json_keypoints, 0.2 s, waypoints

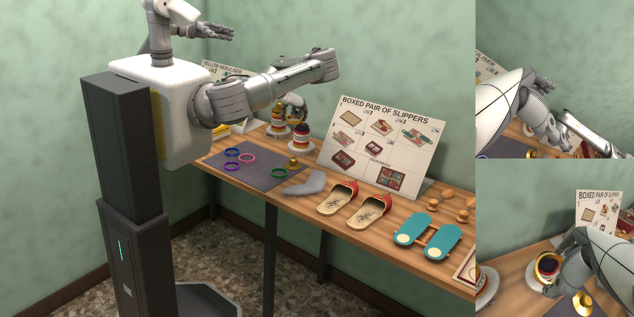R 697 -12 162, 24 20 -95, 59 -81 -2, 45, tips 12 9 134, 16 92 136, 7 48 68, -11 46 60. L 508 214 514, 25 -96 -16, -95 -27 13, 104, tips 9 10 133, 25 -112 135, 6 -113 135, -11 -113 131. Base. Camera -659 -992 857, 63 61 -47, 69 -72 -1
{"right": {"points": [668.1, -35.8, 275.6, 677.9, 14.3, 162.2, 716.2, -38.7, 160.9], "thumb": [11.7, 8.6, 134.1], "index": [16.4, 92.0, 135.5], "middle": [6.7, 48.5, 67.7], "ring": [-10.7, 46.3, 60.3]}, "left": {"points": [477.6, 328.1, 532.9, 448.5, 196.8, 521.9, 566.5, 230.3, 505.6], "thumb": [8.8, 9.9, 133.1], "index": [24.9, -112.5, 134.8], "middle": [6.5, -112.5, 135.3], "ring": [-11.4, -113.2, 131.3]}, "base": [0.0, 0.0, 0.000]}

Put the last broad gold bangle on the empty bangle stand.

{"right": {"points": [698.4, -55.4, 275.6, 713.8, -11.7, 162.1, 742.9, -52.6, 161.4], "thumb": [11.7, 20.7, 133.8], "index": [16.8, 80.0, 135.2], "middle": [6.7, 47.8, 68.1], "ring": [-10.6, 45.7, 60.8]}, "left": {"points": [477.9, 328.3, 532.6, 448.8, 196.9, 521.7, 566.8, 230.3, 505.4]}, "base": [0.1, 0.0, 0.000]}
